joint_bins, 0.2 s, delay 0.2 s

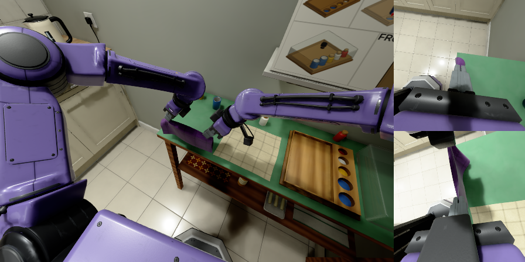R joints 133 8 48 97 -8 -38 -26, 469 101 145, 3 54 -84, 98 -20 -9, 2. L joints 136 30 39 103 -44 -104 -17, 504 278 145, 4 53 -85, 98 -20 -8, 2. Torso joints 671. Base. Head 19 50. Camera 123 25 583, 61 21 -77, 33 -95 0

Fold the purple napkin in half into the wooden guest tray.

139 130 133 154 130 142 134 0 144 134 123 158 137 126 140 0 128 128 128 128 128 128
